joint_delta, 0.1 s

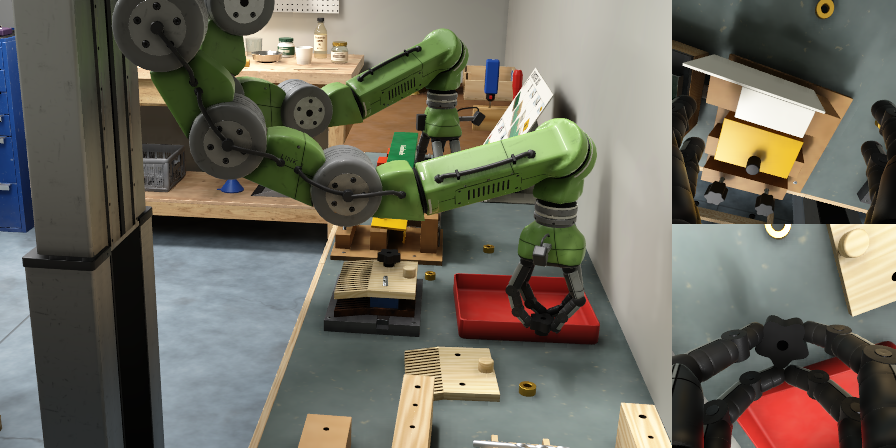R joints -12 29 25 52 131 134 -21, 610 -84 78, -1 0 -100, -96 29 1, 25, tips 18 -21 146, 18 20 146, -18 6 143, -18 -7 142. L joints 30 -17 83 47 61 -148 139, 444 406 144, 0 0 -100, 32 -95 0, 126, tips 18 74 147, 18 -74 147, -18 -74 147, -18 74 147. Torso joints 778. Base. Camera 444 -1295 620, -11 94 -32, 99 12 1

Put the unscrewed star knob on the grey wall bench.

R501512450507540439604485t500511496i500484494m500497499r500503499 L500500500499500500500500 B500500500
